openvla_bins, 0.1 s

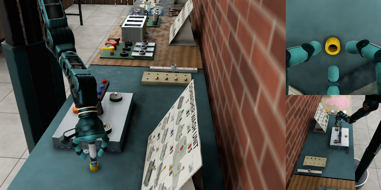R -166 205 971, 0 87 49, -25 -47 85, 44, tips 0 -30 153, 26 15 153, -26 15 153. Base. Camera 1504, 0 -87 -49

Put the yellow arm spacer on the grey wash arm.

128 133 131 128 128 128 76 128 128 128 128 128 128 128 128 128 128 128 128
